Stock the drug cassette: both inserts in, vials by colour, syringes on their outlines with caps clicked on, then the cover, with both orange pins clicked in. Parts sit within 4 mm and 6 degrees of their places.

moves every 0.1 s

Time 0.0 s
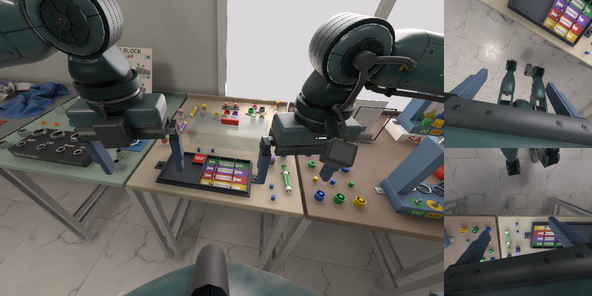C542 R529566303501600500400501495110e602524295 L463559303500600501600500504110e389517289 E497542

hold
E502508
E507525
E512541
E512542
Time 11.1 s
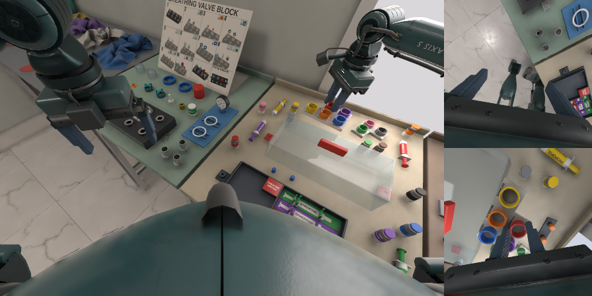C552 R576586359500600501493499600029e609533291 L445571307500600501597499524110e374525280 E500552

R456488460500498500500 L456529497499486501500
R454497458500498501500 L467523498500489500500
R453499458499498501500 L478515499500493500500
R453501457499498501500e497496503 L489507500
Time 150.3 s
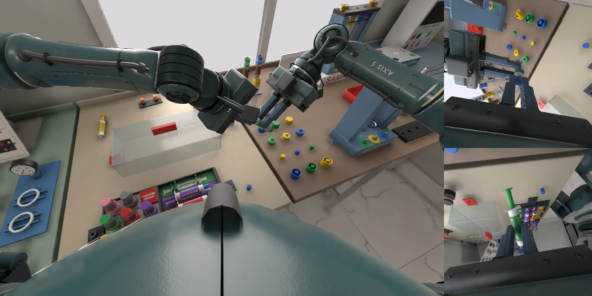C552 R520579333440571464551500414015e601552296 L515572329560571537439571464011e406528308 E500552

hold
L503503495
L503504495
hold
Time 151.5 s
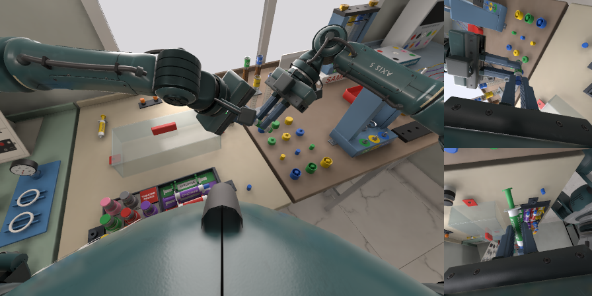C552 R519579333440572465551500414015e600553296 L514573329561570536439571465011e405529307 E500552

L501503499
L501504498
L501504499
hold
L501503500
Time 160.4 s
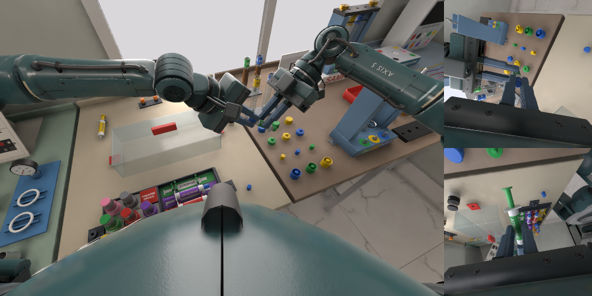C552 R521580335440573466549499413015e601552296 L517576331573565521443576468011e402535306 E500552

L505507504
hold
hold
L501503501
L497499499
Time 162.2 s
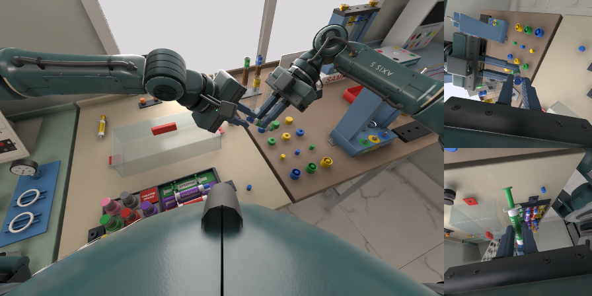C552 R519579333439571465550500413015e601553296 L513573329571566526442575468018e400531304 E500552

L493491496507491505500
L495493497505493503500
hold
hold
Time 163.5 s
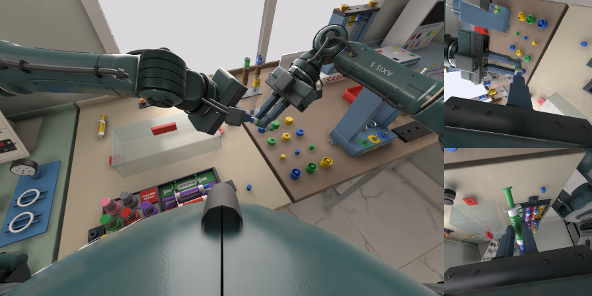C552 R519579333439571465550500413015e600553296 L511570328565566537442575467000e400529305 E500552

L508509505
L509509505
L510510506
L511512506
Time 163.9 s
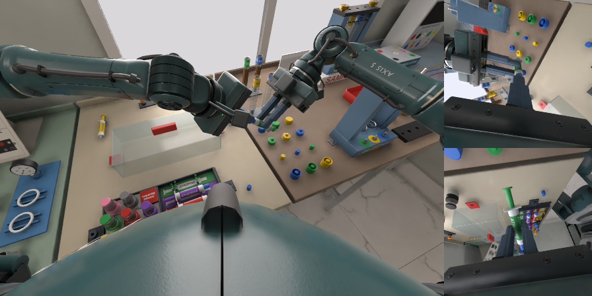C552 R521580334440573466549499413015e601553296 L514573329565566537442575468000e403531306 E500552

L510512506
hold
hold
hold
L500503501
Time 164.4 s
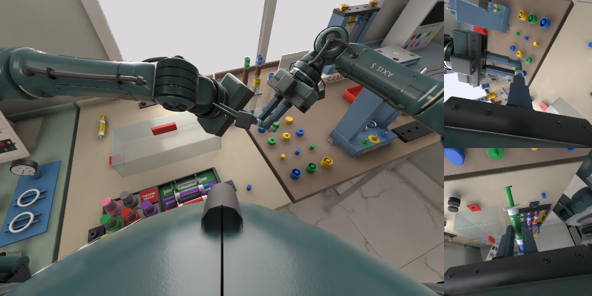C552 R521581335441574466549499413015e601552296 L515574330565566538442575468000e404532307 E500552

L495497498
L492494496
L492493495
L494495497
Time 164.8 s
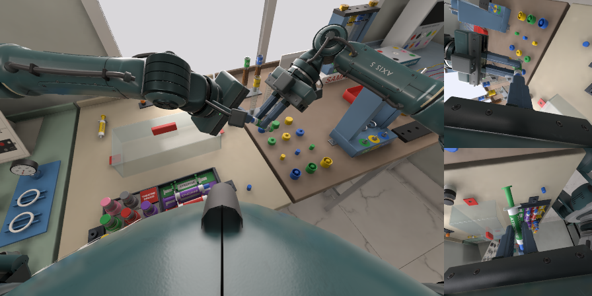C552 R519579333439571465550500413015e600553296 L512571328565566537442575467000e401530305 E500552

hold
hold
hold
L488499496497497502500
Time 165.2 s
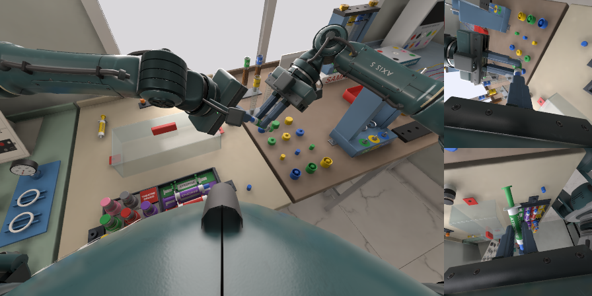C552 R519579333439571465550500413015e600553296 L511570328565567537442575467000e400530305 E500552

L474500492494492504500
L456503488489486506500
R500498500 L442508486485481508500e470488476
R499489499501498500500 L434510484482478510500
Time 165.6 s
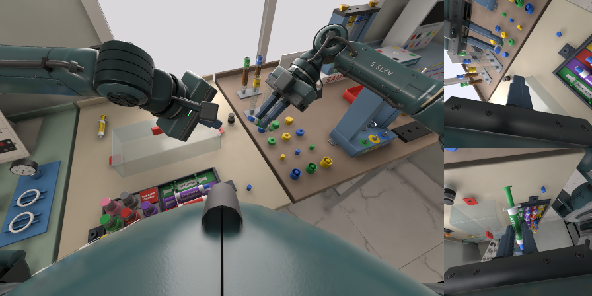C552 R519578333439571465550500414015e600553296 L491572323549579538446561442000e391526298 E500552

R496479497503494501500 L432510482481477511500
R490480492507482502500 L432510481481477511500
R484487488511470504500 L431510480481476511500
R479500485513463505500 L431510480480476511500e474500465
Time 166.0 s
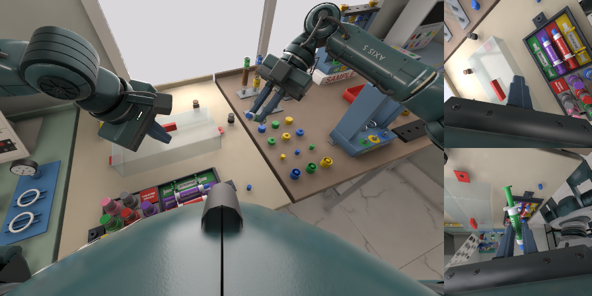C552 R514571329448573456574513434015e595550301 L462576315524593527463534413000e377525284 E500552

R479511484514460505500 L432509480480477511500e476501464
R479518483515458505500 L434508481481477511500e480504466
R479519484516458506500 L438508481482479511500e483506469
R478520485516458506500e471494513 L451506484486483509500
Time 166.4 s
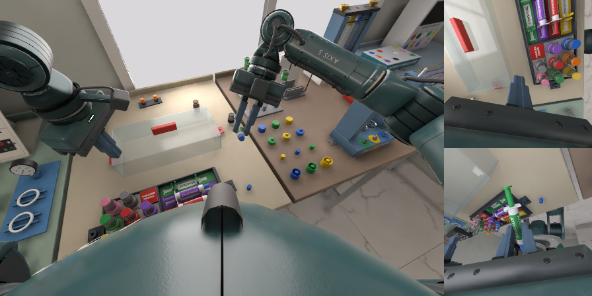C552 R505578323472581448596528492015e582551308 L436580308504600506490506401000e368526269 E500552

R479520486516458506500e472490512 L466504489490488506500
R479519487517458506500e471490511 L482502495
R478519488516458506500e475489508 L494501499498498501500
R478519488516458506500e474491507
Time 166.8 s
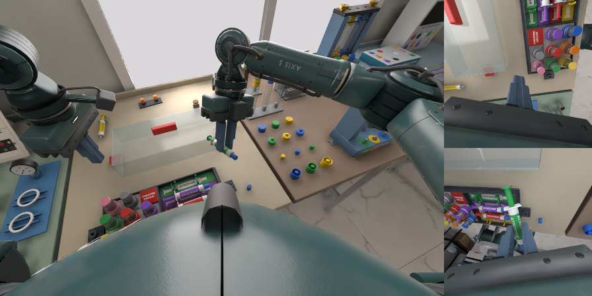C552 R497586318492590456582531548015e570547312 L429580306500600500498500400000e366528264 E500552

R478519489516458506500
R477519489516458506500
R476518490516458506500
R475518490516458506500
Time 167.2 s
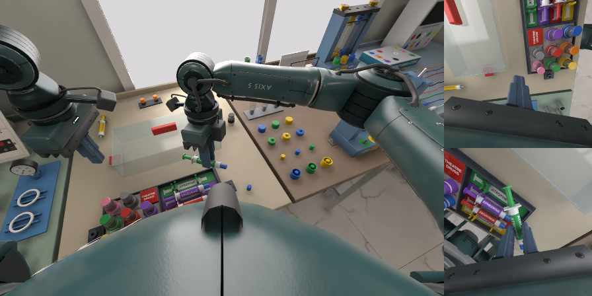C552 R486595313506598481528516595015e559546314 L429581306500600500498500400000e366528265 E500552

R474518490515459506500
R476516491514462506500
R479513492512467505500
R484510493509475504500
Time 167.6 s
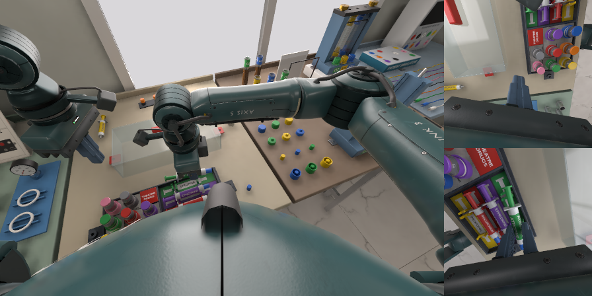C552 R477602309502600503475498597015e551547314 L429581306500600500498500400000e366528265 E500552

R489507495506483502500
R495503498503492501500
hold
R500500500500500501500
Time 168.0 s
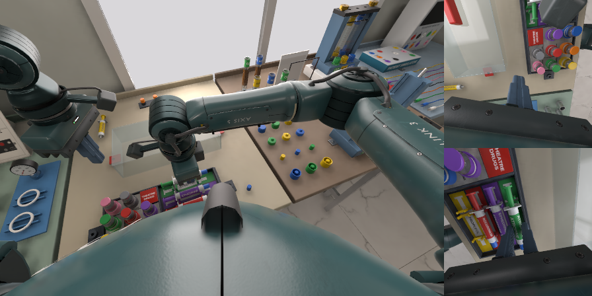C552 R475603308500600507465493593015e549547314 L429581306500600500498500400000e366528265 E500552

hold
R500500500500500500500
hold
R499501500502500500500
R497502500504500501500
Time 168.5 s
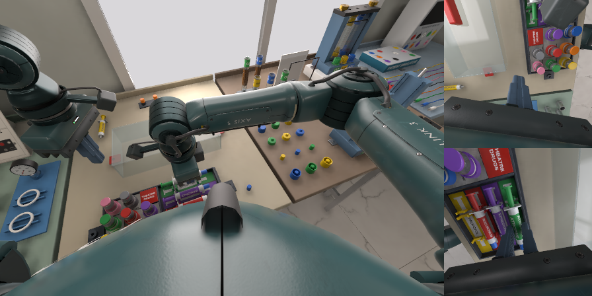C552 R474604308500600509465491593015e549547314 L429581306500600500498500400000e366528265 E500552

R497503499505500502500
R498504499
R499505499502500500500
R499505500
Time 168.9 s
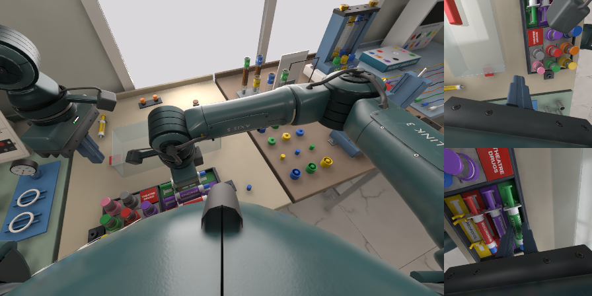C552 R474605308499599514465487593015e548547314 L429581306500600500498500400000e366528265 E500552

R500505500
R500505500
R500506500
R500506500
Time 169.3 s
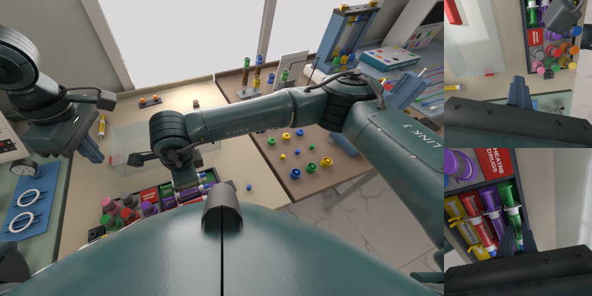C552 R474608308499599514465487593015e548548314 L429581306500600500498500400000e366528265 E500552

R500505500
R500504501
hold
hold
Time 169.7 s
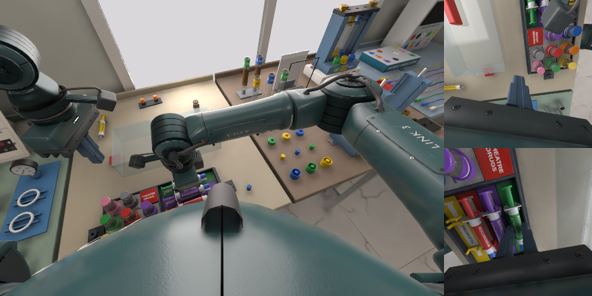C552 R473609308498599514465487593015e548549314 L429581306500600500498500400000e366528265 E500552

R500501500500500500510
R500501500500500500507
hold
hold
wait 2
